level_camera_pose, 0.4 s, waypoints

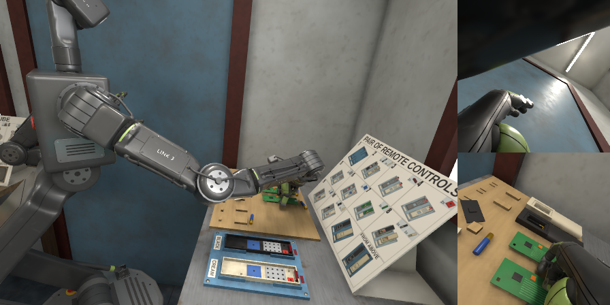R 211 424 731, -18 98 2, 9 0 100, 29, tips 16 16 107, 16 77 107, 6 43 74, -10 40 66, -21 39 60. L -366 172 928, 82 -49 29, 50 86 6, 96, tips 15 12 123, 21 -106 124, 4 -106 125, -13 -107 122, -28 -104 102. Base. Camera 435, 3 33 94, 100 -8 0
R553606433482598502509500600029t500500500i500500500m500500500r500500500l500500500 L409543482582451529550586506096t500500500i500500500m500500500r500500500l500500500 B500500500

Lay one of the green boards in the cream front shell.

R553606433482598501509501600018t501510499i500495500m500500499l500500499 L409543482582452530549587505096 B500501500
